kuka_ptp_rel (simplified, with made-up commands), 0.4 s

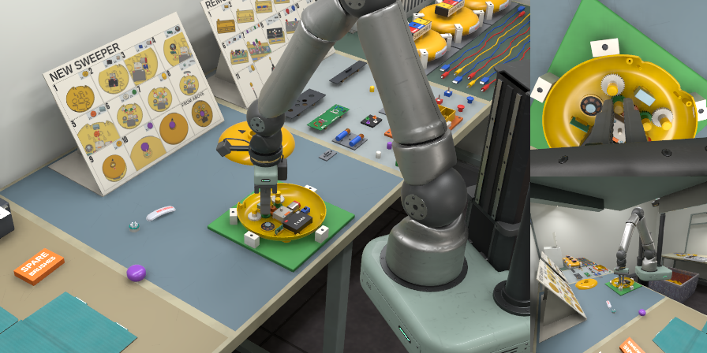R joints 67 22 11 132 -9 27 -27, 240 -313 45, 0 0 -100, -36 -93 0, 11. Torso joints 486. Base. Camera 764 989 1112, -30 -76 -58, -93 37 0

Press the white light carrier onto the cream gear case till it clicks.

PTP_REL {A1 0.40, A2 -1.64, A3 0.54, A4 -0.05, A5 0.71, A6 1.62, A7 -0.52}
GRIP(26.2)
